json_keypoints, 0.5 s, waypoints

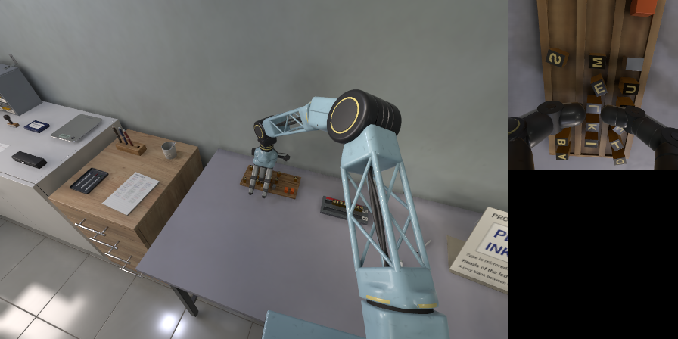R 784 370 785, 0 0 -100, -100 5 0, 16, tips 0 -21 158, 30 124 157, 0 18 160, -30 125 157. Camera 18 224 1645, 67 17 -72, 25 -97 0
{"arm": {"points": [784.0, 370.6, 905.5, 802.5, 369.4, 785.5, 766.3, 371.3, 785.4], "thumb": [0.0, -21.1, 158.1], "index": [30.3, 124.3, 157.2], "middle": [0.0, 18.4, 160.0], "ring": [-30.3, 124.8, 156.7]}}

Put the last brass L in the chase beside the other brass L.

{"arm": {"points": [783.7, 370.5, 902.1, 799.1, 369.4, 782.2, 769.3, 371.0, 782.1], "thumb": [0.0, -17.1, 158.1], "index": [30.3, 124.0, 157.6], "middle": [0.0, 14.4, 160.0], "ring": [-30.3, 124.9, 156.8]}}
